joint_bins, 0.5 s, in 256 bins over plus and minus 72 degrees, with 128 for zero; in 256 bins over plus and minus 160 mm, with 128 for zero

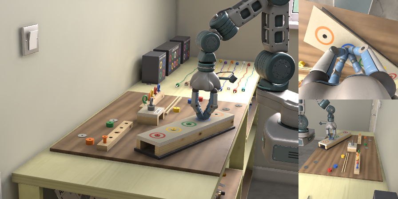R joints 48 -76 -2 137 0 46 -27, 395 -4 88, 0 0 -100, 57 82 0, 2, tips 0 -9 159, 13 0 158, 0 11 159, -11 0 159. Torso joints 568. Base. Camera 112 1625 614, 27 -92 -28, -96 -29 3

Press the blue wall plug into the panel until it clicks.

128 129 132 130 128 122 127 0 128 147 114 100 128 105 128 100 104 156 128 104 127 128 128 128
